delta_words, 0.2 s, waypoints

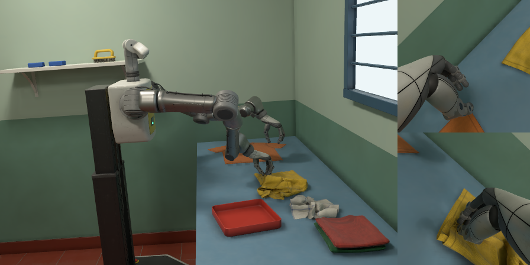R 288 664 1887, 13 99 2, 98 -14 15, 0, tips 18 47 132, 24 62 135, 7 61 133, -11 59 131. L 379 549 2097, 0 100 0, -97 0 26, 35, tips 14 -25 134, 25 -76 135, 6 -77 135, -12 -77 131. Base. Camera 1482, -2 22 98, 100 7 0

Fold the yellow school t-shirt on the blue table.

R left 1 up 3 away 1 tipaway 0 open 1t500508497i499492497m500500500r500500500 L open 1t500500500i500500500m500500500r500500500 B500500500
